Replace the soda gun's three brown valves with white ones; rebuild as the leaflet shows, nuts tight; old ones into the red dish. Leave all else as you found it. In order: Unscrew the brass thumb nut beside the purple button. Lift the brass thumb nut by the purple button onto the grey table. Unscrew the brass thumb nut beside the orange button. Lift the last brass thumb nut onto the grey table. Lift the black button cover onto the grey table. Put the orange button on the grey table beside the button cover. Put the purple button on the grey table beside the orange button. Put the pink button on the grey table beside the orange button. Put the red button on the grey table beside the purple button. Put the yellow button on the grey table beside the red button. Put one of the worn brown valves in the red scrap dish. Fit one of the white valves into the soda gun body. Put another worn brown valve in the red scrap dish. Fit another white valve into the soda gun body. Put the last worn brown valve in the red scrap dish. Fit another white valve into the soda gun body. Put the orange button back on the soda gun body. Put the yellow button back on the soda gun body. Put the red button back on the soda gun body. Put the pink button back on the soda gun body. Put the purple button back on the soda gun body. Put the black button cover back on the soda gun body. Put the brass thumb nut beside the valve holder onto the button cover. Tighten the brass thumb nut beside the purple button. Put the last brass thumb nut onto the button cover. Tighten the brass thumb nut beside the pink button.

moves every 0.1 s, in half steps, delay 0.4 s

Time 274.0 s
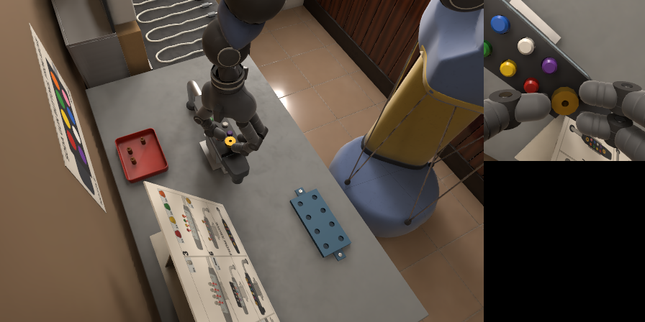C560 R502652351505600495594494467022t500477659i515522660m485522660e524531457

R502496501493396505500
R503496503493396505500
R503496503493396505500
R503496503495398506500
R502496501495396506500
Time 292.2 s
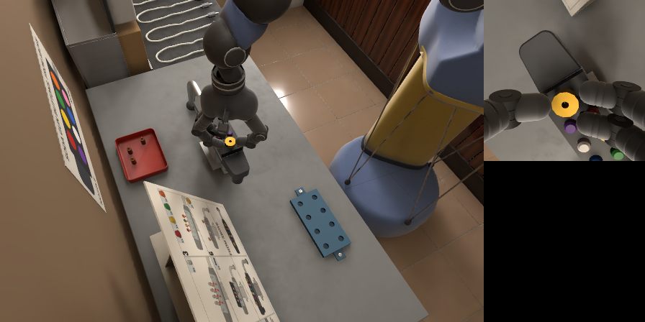C560 R502652350505600495402506517023t500477659i515522660m485522660e552496430

R503496503500502500500e478518511
R503496503501506498500i500495500m500495500e475522515
R503496503501512498500t500499500i500495500m500495500e472526519
R502498501503526500500i500495500m500495500e457540534
R502498501503546500500i500495500m500495500e444556550
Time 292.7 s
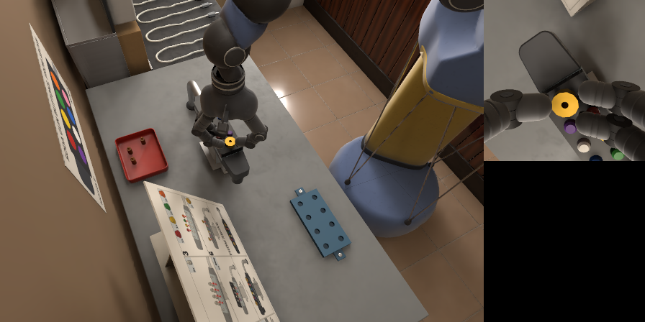C560 R502652350505600495402506518018t500479659i515520660m485520660e552496431

R503498500503574497500t500501499i500499499m500499499
R504498501504596495500t500505498i500498498m500497498
R506498499505606494500t500508496i500496497m500496497
R506498499507606495500t500509496i500495497m500494497
R504498501507602495500m500493496
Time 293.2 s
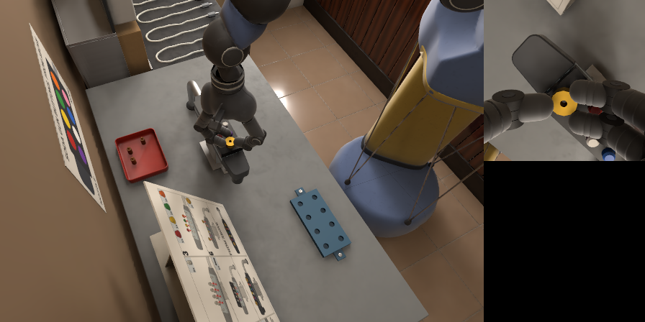C560 R502652350505600495410507542013t500479659i515513661m485514661e543504440

R504498501505604494500t500507496
R504498501505602494500
R504498501505604494500
R504498501505604494500
R504498501505602494500
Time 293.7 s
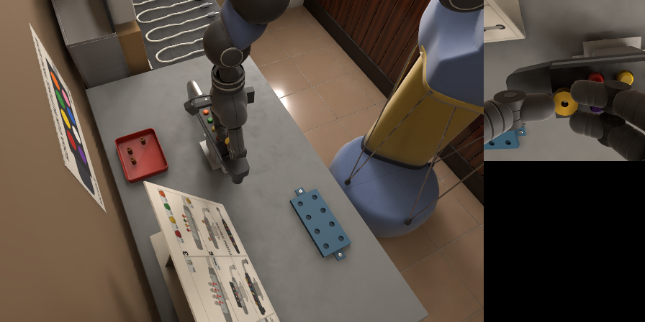C560 R502652350505600495481506598012t500480658i515515660m485516661e535513448

R504498501505604494500
R504498501505604494500
R504498501505604494500
R504498501505602494500
R506498499505604494500
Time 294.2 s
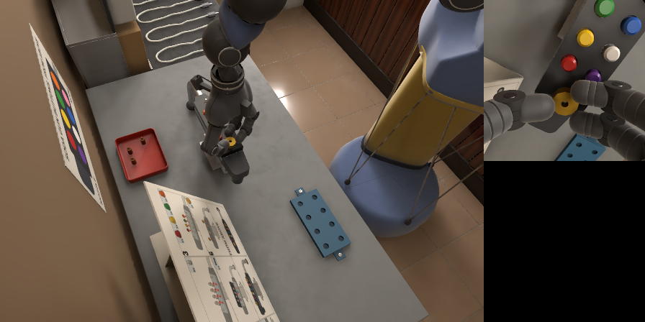C560 R502652350505600495567501574012t500480658i515515660m485516661e529523454

R506498499505604494500
R506498499505598494500
R506498499505584494500
R504498498504572495500
R504498498503568497500
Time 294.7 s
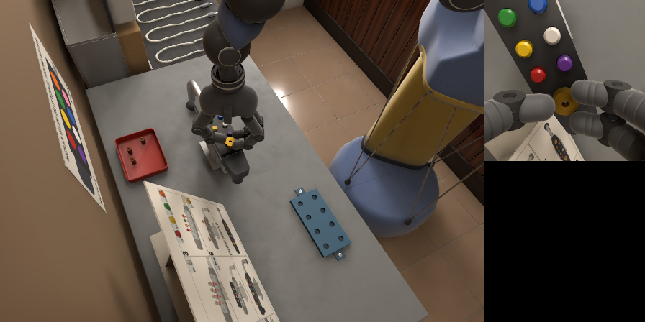C560 R502652351505600495598494480012t500480657i515515661m485516661e523534458

R504498498503566497500e493514499
R503498500502566494500e502492494
R503498500502566494500
R503498500503568497500t500506498i500494496m500492495
R503498500503566497500
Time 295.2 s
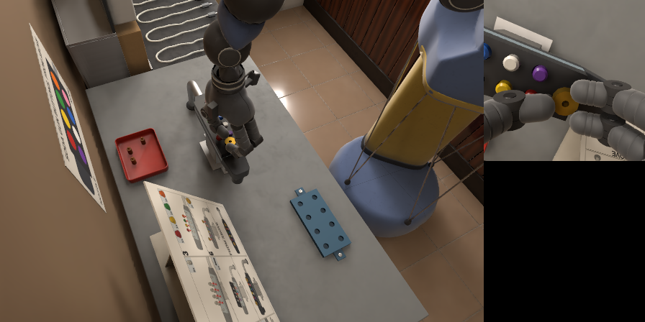C560 R502652351504600495567494426012t500480657i515514661m485516661e520539459

R503498500503566497500e497506497
R503498500503568497500e506488492
R503498500503568497500
R503498500503568497500
R502498501503568497500
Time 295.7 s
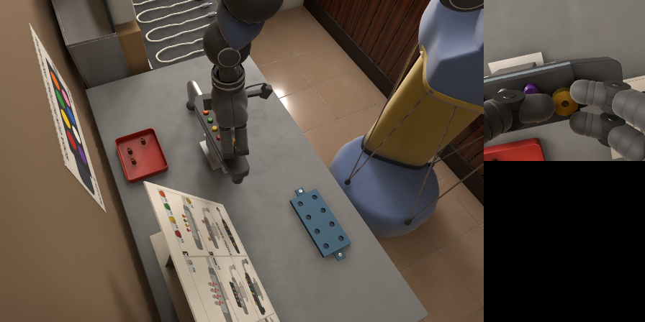C560 R502652351505600495513495401012t500480658i515514661m485516660e520540459

R500498500503562497500e493512499
R500496500501544496500e500498497
R499496502500530497500t500508498i500499499m500489495
R500496503501522498500
R499496502501522498500
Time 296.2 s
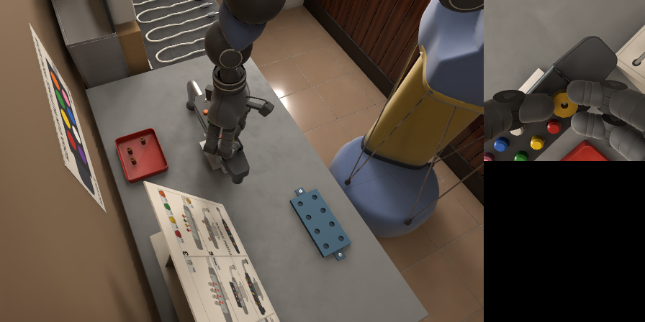C560 R502652350505600495450498414011t500480658i515510659m485517660e520540459

R502498501500498500500
hold
hold
hold
hold
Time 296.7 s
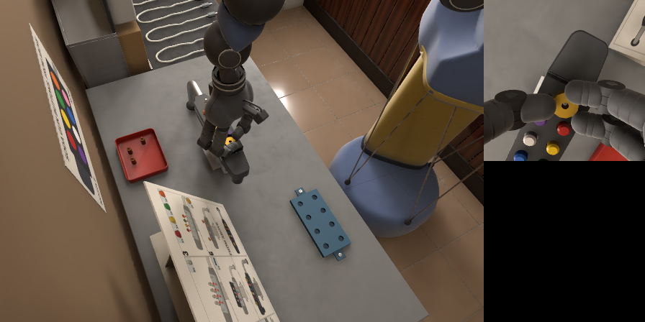C560 R502652350505600496434500425010t500481658i515510659m485518661e520540459

R502496501500500500500
hold
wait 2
R503496503500500500500
hold
hold
